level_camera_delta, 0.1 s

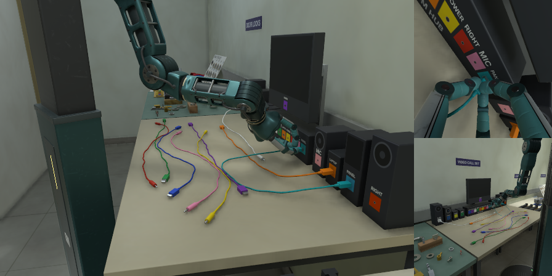R 253 303 858, 79 59 13, 43 -40 -81, 5, tips 0 -12 152, 1 1 146, -15 9 152. Base. Camera 1210, -1 30 95, 100 3 0

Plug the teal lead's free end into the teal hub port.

R504501500500500500495t500511494i499499500m511494495 B500500500
